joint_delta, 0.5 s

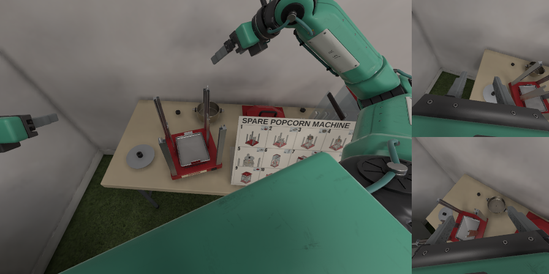R joints 61 66 -32 127 -103 85 37, 544 -297 425, 62 27 -74, 31 -95 -9, 110. L joints 93 73 -86 137 -128 57 57, 550 245 369, 77 -28 -57, -34 -94 0, 54. Torso joints 636. Base. Head -24 54. Camera 121 -30 678, 54 -24 -81, -41 -91 0

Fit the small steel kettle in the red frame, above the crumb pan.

R683465259377537470492500 L497501498501494497502500 T503 B500500500
